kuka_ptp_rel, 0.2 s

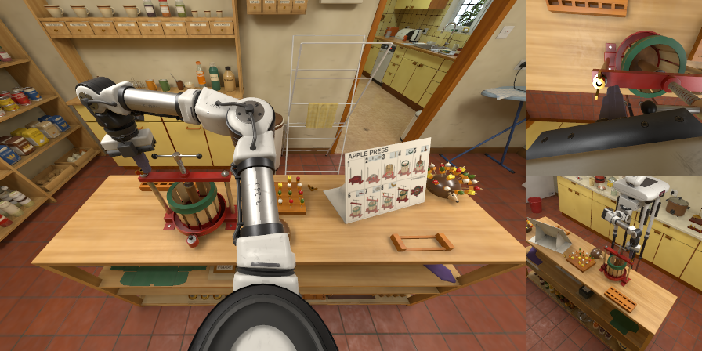R joints 2 113 -91 82 -67 92 63, 669 371 296, 0 0 -100, 28 -96 0, 0. Torso joints 672. Base. Head 0 44. Camera 252 0 667, 72 0 -69, 0 -100 0

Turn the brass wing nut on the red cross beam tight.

PTP_REL {A1 -2.45, A2 -0.57, A3 0.15, A4 -0.78, A5 -0.57, A6 0.43, A7 -4.65}
